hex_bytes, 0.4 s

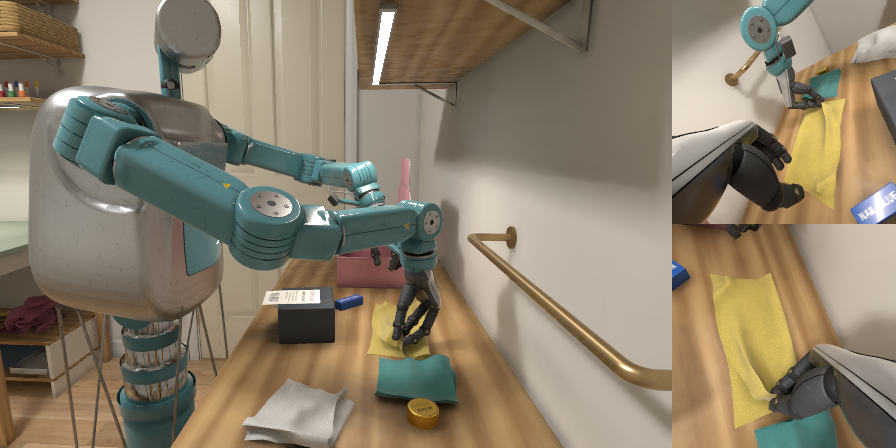R 123 346 702, -48 85 -22, 77 53 35, 0, tips 15 38 125, 22 51 126, 4 50 125. L 116 266 911, 0 100 0, -66 0 75, 32, tips 15 -23 124, 21 -70 125, 4 -70 126. Base. Camera 378, 0 19 98, 100 0 0

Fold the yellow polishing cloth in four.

7FB85E846800800800FFF800800800800800800800800800800800800800800800A9F800800800800800800800800800800800800
